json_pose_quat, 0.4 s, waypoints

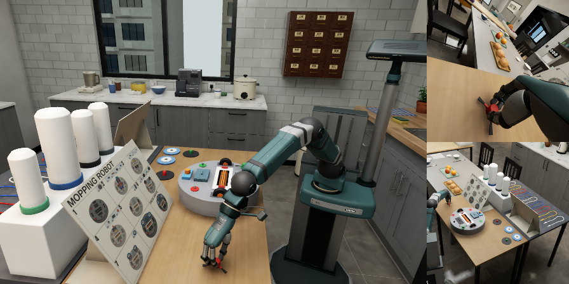R 709 -287 883, 0 0 -100, 91 -42 0, 13, tips 15 32 124, 24 59 125, 6 60 125. Base. Camera 1269 -71 1495, -86 -36 -37, -40 92 2
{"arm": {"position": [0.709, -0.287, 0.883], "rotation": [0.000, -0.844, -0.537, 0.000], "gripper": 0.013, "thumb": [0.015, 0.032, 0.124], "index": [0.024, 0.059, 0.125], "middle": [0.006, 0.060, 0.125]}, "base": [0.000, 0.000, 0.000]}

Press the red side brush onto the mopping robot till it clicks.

{"arm": {"position": [0.708, -0.287, 0.895], "rotation": [0.001, -0.843, -0.537, -0.001], "gripper": 0.001, "thumb": [0.017, 0.055, 0.115], "index": [0.022, 0.048, 0.121], "middle": [0.005, 0.048, 0.119]}}
